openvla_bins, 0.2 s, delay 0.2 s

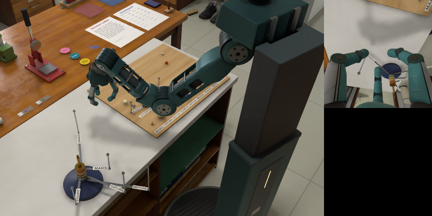R -239 -41 1425, -8 72 69, 50 63 -59, 49, tips 0 -32 152, 28 16 152, -28 16 152. Base. Camera 1167, 2 -73 -69

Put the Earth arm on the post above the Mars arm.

144 118 150 127 148 148 84 128 128 128 128 128 128 128 128 128 128 128 128
